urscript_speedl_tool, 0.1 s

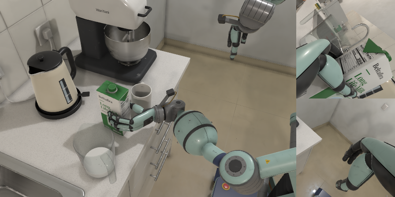R 283 495 716, 0 100 1, 21 -1 98, 51, tips 15 14 124, 24 80 125, 7 80 125, -10 40 66. L -113 654 584, -92 -7 39, 39 -1 92, 53, tips 12 0 125, 21 -68 126, 4 -68 126, -13 -69 122. Camera 761, 0 71 70, 100 0 0

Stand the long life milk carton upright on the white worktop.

speedl(in_tool([0.000, 0.000, 0.000, 0.00, 0.00, 0.00]), a=5) # right
rq_move(119) # right
set_thumb([0.000, 0.000, 0.000]) # right
set_index([0.000, 0.000, 0.000]) # right
set_middle([0.000, 0.000, 0.000]) # right
set_ring([0.000, 0.000, 0.000]) # right
speedl(in_tool([0.000, 0.000, 0.000, 0.00, 0.00, 0.00]), a=5) # left
rq_move(147) # left
set_thumb([-0.019, 0.186, 0.005]) # left
set_index([0.010, -0.111, 0.035]) # left
set_middle([-0.004, -0.070, 0.026]) # left
set_ring([-0.001, -0.030, 0.006]) # left
